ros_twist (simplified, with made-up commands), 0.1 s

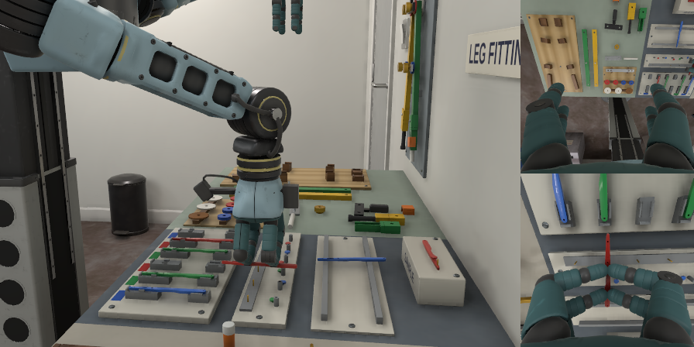R 429 -313 28, 1 -1 -100, 3 100 -1, 0, tips 19 -7 110, 19 8 109, -19 7 110, -19 -7 110. L 434 125 382, 0 0 -100, 0 -100 0, 112, tips 19 66 131, 19 -66 131, -19 -66 131, -19 66 131. Base. Camera 515 -957 316, -13 97 -23, 99 13 -1

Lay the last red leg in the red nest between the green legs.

right_twist: {linear: {x: -0.217, y: 0.090, z: -0.009}, angular: {x: 0.00, y: 0.00, z: 0.00}}
right_gripper: {position: 0.000}
right_thumb: {thumb_x: 0.000, thumb_y: 0.000, thumb_z: 0.000}
right_index: {index_x: 0.000, index_y: 0.000, index_z: 0.000}
right_middle: {middle_x: 0.000, middle_y: 0.000, middle_z: 0.000}
right_ring: {ring_x: 0.000, ring_y: 0.000, ring_z: 0.000}
left_twist: {linear: {x: 0.000, y: 0.000, z: 0.000}, angular: {x: 0.00, y: 0.00, z: 0.00}}
left_gripper: {position: 0.112}
left_thumb: {thumb_x: 0.000, thumb_y: 0.000, thumb_z: 0.000}
left_index: {index_x: 0.000, index_y: 0.000, index_z: 0.000}
left_middle: {middle_x: 0.000, middle_y: 0.000, middle_z: 0.000}
left_ring: {ring_x: 0.000, ring_y: 0.000, ring_z: 0.000}
cmd_vel: {linear: {x: 0.000, y: 0.000}, angular: {z: 0.00}}
